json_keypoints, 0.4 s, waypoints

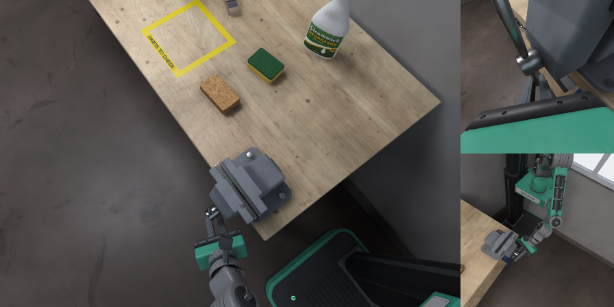R 232 -585 867, -25 -70 -67, -94 34 0, 12. Camera 222 -510 1590, -17 -24 -96, -81 59 -1
{"arm": {"points": [262.1, -501.6, 947.6, 246.8, -590.9, 867.2, 216.6, -579.9, 867.3]}}

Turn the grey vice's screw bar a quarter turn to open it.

{"arm": {"points": [262.3, -501.7, 947.6, 255.5, -593.9, 867.1, 208.3, -576.9, 867.3]}}
